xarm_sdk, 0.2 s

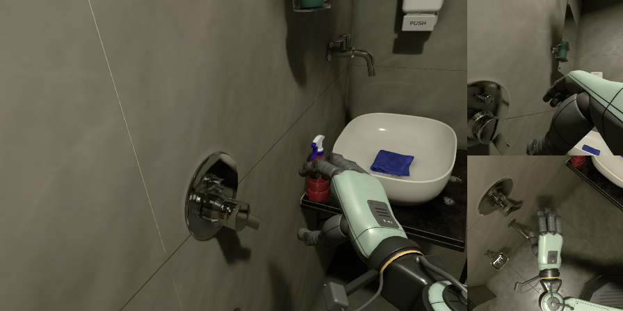R 492 522 1077, 80 26 -54, 60 -35 72, 84, tips 19 5 148, 27 108 150, 5 107 150, -16 108 145. Camera 86 706 1440, 85 -15 -51, -23 -97 -11
arm.set_servo_cartesian([492.3, 521.8, 1077.0, 127.0, -26.2, 90.0])
arm.set_gripper_position(617)
arm.move_thumb(19.4, 4.8, 148.4)
arm.move_index(27.2, 107.8, 150.4)
arm.move_middle(5.3, 107.5, 149.8)
arm.move_ring(-16.1, 108.2, 145.4)

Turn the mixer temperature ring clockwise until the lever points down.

arm.set_servo_cartesian([486.2, 537.3, 1050.5, 120.6, -27.4, 99.4])
arm.set_gripper_position(615)
arm.move_thumb(19.5, 4.6, 149.2)
arm.move_index(27.2, 108.0, 150.4)
arm.move_middle(5.2, 107.2, 149.8)
arm.move_ring(-16.2, 108.7, 145.4)
